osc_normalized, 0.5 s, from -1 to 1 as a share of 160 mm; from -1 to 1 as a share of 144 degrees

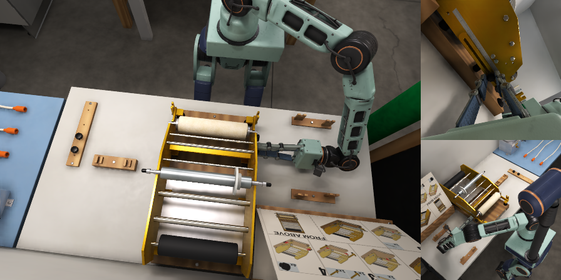R 441 119 77, 0 -100 1, -33 0 95, 23. Base. Camera 699 -42 871, -33 -2 -94, -10 100 1

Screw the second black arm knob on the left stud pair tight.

[0.000, -0.002, -0.001, 0.006, -0.446, 0.002, 0.81, 0.000, 0.000, 0.000]
